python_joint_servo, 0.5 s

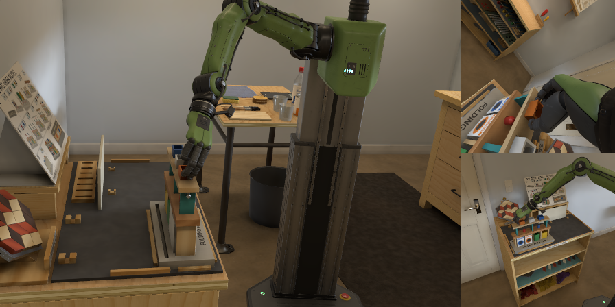R joints -59 136 72 2 115, 619 -525 235, 9 -38 -92, 98 19 2, 37, tips 15 21 124, 21 72 126, 4 73 125, -10 40 67. Torso joints 817. Base. Camera 1767 -502 701, -94 6 -34, 4 100 8
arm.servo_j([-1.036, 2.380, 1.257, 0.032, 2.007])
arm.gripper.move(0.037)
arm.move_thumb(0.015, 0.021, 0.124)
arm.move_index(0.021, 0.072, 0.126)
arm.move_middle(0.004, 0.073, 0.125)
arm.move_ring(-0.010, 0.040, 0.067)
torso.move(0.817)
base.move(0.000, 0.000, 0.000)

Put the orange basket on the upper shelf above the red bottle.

arm.servo_j([-1.036, 2.380, 1.258, 0.032, 2.006])
arm.gripper.move(0.041)
arm.move_thumb(0.016, 0.018, 0.124)
arm.move_index(0.021, 0.075, 0.126)
arm.move_middle(0.004, 0.075, 0.125)
